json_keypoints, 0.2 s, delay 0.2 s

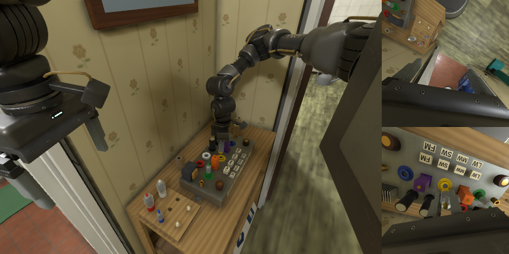R 381 -416 119, 0 0 -100, -23 97 0, 19. L 558 61 454, 0 0 -100, 0 100 0, 110. Base. Camera 308 203 671, 26 -78 -58, -96 -28 -6
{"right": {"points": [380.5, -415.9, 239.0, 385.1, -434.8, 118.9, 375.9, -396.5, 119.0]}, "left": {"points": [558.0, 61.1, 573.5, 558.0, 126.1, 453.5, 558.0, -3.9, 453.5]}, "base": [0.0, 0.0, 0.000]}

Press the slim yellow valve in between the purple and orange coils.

{"right": {"points": [378.7, -417.4, 221.7, 381.6, -427.3, 101.7, 377.0, -407.4, 101.7]}, "left": {"points": [558.6, 62.1, 573.2, 558.6, 127.1, 453.1, 558.6, -2.9, 453.2]}, "base": [-0.1, 0.0, 0.000]}
